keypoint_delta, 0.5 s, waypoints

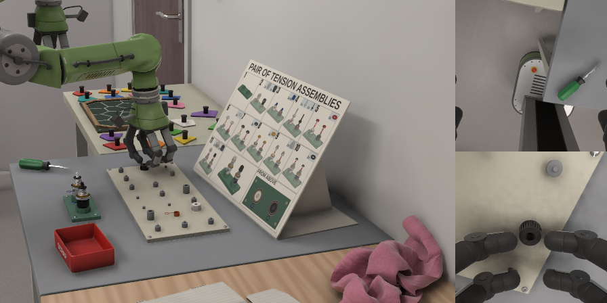R -163 571 1570, 5 100 4, -67 0 74, 20, tips 19 -18 131, 18 18 130, -18 18 130, -18 -18 130. L -401 386 1690, 0 100 0, 48 0 -88, 126, tips 18 74 147, 18 -74 147, -18 -74 147, -18 74 147. Base. Camera 587, 1 32 95, 100 -2 0

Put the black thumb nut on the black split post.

R499501500492499508507499492t500506500i500495500m500495500r500505500 L500500500 B500500500
